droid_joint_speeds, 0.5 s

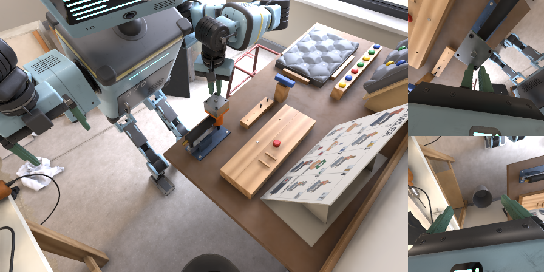R joints 38 132 24 112 -39 97 -147, 340 -344 363, 0 0 -100, 0 100 0, 110. L joints 128 32 -73 124 107 -103 -149, 370 103 190, 0 0 -100, -90 -43 1, 14. Torso joints 344. Base. Camera 787 -312 768, -45 37 -82, 71 69 -8

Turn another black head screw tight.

[-0.01, -0.01, -0.01, 0.02, -0.01, -0.02, 0.00, 0.00, 0.11, 0.03, -0.15, -0.01, 0.04, 0.12, 1.53, 0.88, 0.007, 0.000, 0.000, 0.000]
